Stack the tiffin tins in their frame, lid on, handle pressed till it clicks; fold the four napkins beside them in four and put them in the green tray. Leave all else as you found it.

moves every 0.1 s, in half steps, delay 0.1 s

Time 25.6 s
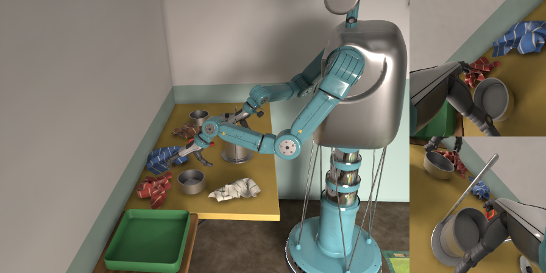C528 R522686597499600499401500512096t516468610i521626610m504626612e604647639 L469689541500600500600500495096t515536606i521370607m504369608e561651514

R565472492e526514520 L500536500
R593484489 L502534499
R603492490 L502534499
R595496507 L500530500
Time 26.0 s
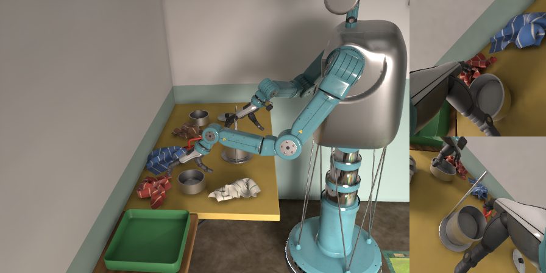C528 R533679595499600500401499512096t516468610i521626610m504626612e609650643 L469697541500600500600500495096t516536606i521370607m504369608e562652514

R578496538 L500524500
R559498568 L500514500
R537498590e548492576
R518498601e541482581 L500502500
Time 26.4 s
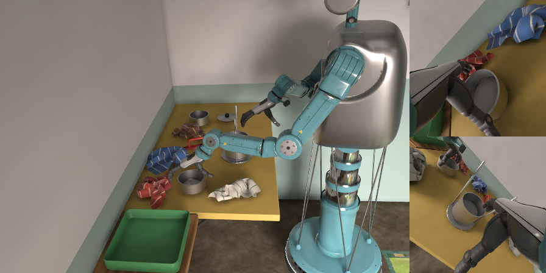C528 R550678602499600500401499512096t516468610i521626610m504626612e621654651 L470702541500600500600500495096t516536606i521370607m504369608e562652515

R503498603e538476575
R493498602e533472568
R486496601
R479498603
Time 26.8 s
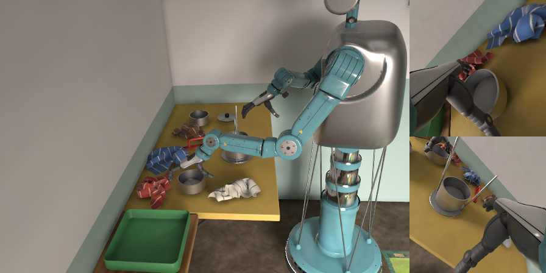C528 R552677624500600500401500512096t516468610i521626610m504626612e630649668 L470702541500600500600500495096t516536606i521370607m504369608e562652515

R474500601500504500500
R467500598500508500500
R457500593500510500500
R456500579500512500500
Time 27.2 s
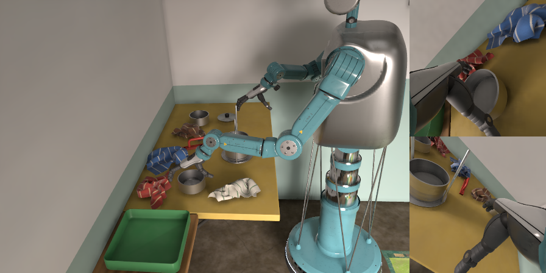C528 R547677645500600499401500515096t516468610i521626610m504626612e634643678 L470702541500600500600500495096t516536606i521370607m504369608e562652515

R463500559500512500500
R476500538
R489500516
R498500504503502501500
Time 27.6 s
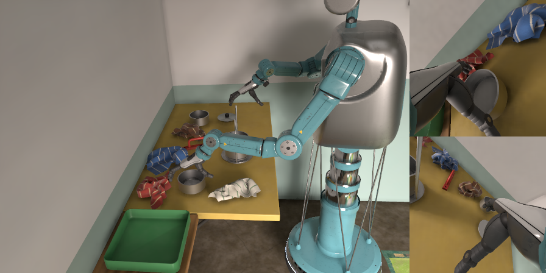C528 R539677659500600499402501521096t516468610i521626610m504626612e631640680 L470702541500600500600500495096t516536606i521370607m504369608e562652515

hold
R501500497500500500500
Lt500496505i500505504m500506504
hold
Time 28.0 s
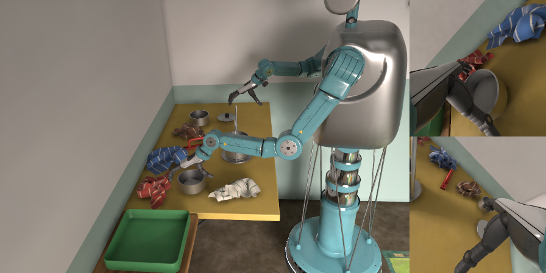C528 R539677659500600500403500522096t516468610i521626610m504626612e630640679 L470702541500600500600500495096t516536606i521370607m504369608e562652515

Li500505504m500506504
Lt500497503i500504504m500504504
Lt500497502i500503503m500504504
Lt500497503i500504504m500504504
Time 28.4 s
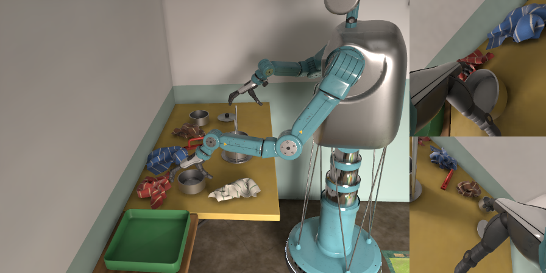C528 R539677659500600500402500522096t516468610i521626610m504626612e630640679 L470702541500600500600500495096t515532611i521376611m504376613e562652515

Lt500497502i500505504m500505504
Lt500497502i500506504m500505504
Lt500497501i500507504m500506503
Lt500497502i500506504m500506504
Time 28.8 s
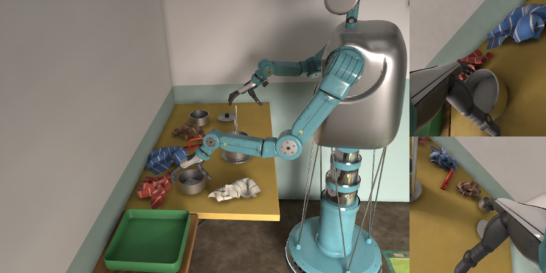C528 R539677659500600500402500522096t516468610i521626610m504626612e630640679 L470702541500600500600500495096t516528614i521381616m504381618e562652515

Lt500497502i500505503m500505503
Lt500496503i500504503m500504503
Lt500496502i500505503m500505503
Lt500495503i501500500m500505503
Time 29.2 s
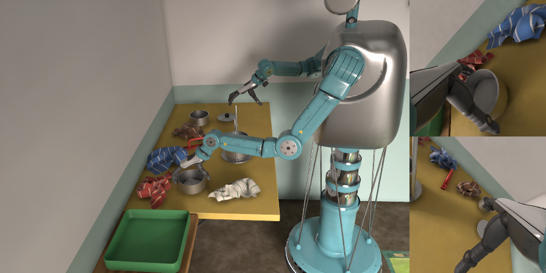C528 R539677659500600500402500522096t516468610i521626610m504626612e630640679 L470702541500600500600500495096t516524617i521387620m504387622e562652515

Lt500496502i500499499m500506502
Lt500496502m500506501
Lt500502499m500505501
Lm500499500
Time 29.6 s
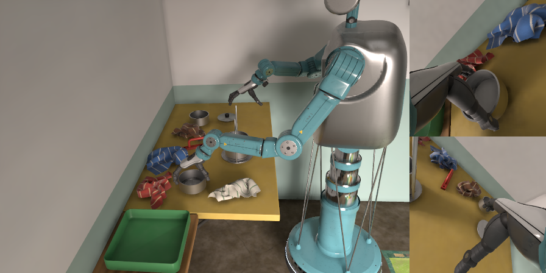C528 R539677659500600500402500522096t516468610i521626610m504626612e630640679 L470702541500600500600500495096t515519619i521387620m504394625e562652515

Lt500490504i500506503m500502501
Lt500480506i500512504m500505501
Lt500473506i500516505m500508501
L500494500m500509501
L500482500i499514504m500511501
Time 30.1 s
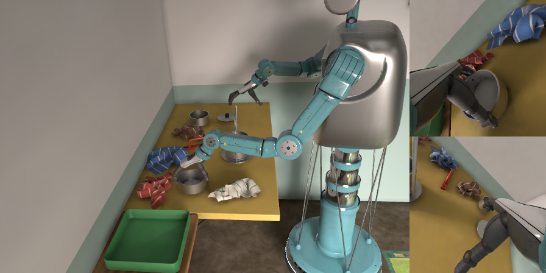C528 R539677659500600500402500522096t516468610i521626610m504626612e630640679 L470702541500600500600500495096t515515621i521391622m504394625e562652515

L500472500t500480504
L500470500
L500476500
hold
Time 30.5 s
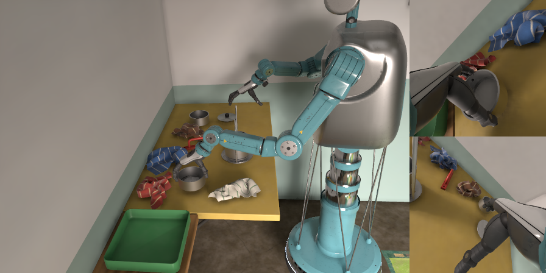C528 R539677659500600500402500522096t516468610i521626610m504626612e630640679 L470697541500600500600500495096t515514621i521391622m504394625e562652514

L500496500
hold
hold
L513480502
L529458502
